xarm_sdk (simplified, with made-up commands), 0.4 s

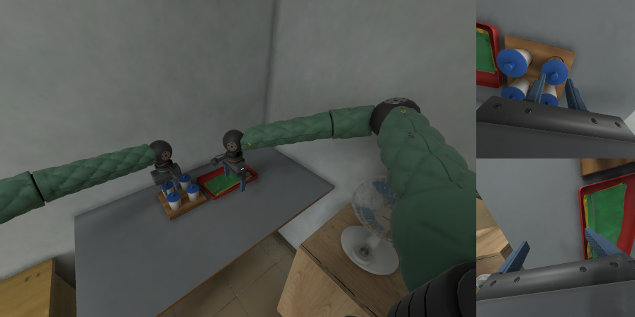R 737 -264 165, 0 0 -100, 97 23 0, 110. L 823 7 132, 0 0 -100, -23 97 0, 39. Base. Camera 149 -37 744, 75 -31 -58, -38 -92 0
right.set_servo_cartesian([737.5, -264.2, 164.6, 179.7, 0.0, 103.2])
right.set_gripper_position(849)
left.set_servo_cartesian([823.4, 7.2, 131.6, 179.8, 0.1, -166.8])
left.set_gripper_position(304)
base.move(0.0, 0.0, 0.0)

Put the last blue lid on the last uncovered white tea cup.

right.set_servo_cartesian([737.5, -264.0, 164.6, 179.7, 0.1, 103.2])
left.set_servo_cartesian([777.7, 26.1, 151.2, 179.8, 0.0, -166.8])
left.set_gripper_position(536)
